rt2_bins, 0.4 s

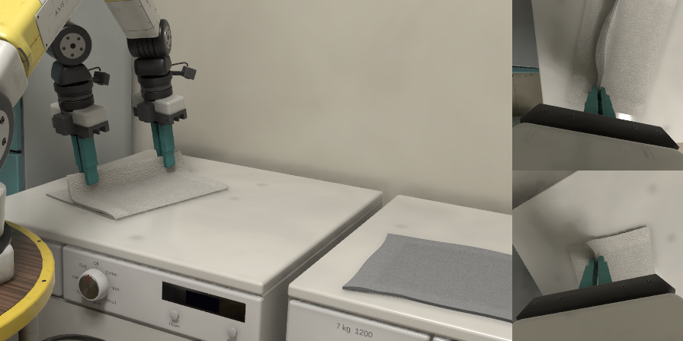R 752 -27 44, 19 -4 -98, -23 -97 0, 6. L 557 19 45, 17 -4 -98, -23 -97 0, 5. Camera -547 -885 458, 86 43 -27, 46 -89 5

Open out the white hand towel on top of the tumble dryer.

0 127 123 137 128 128 128 238 127 123 137 128 128 128 255
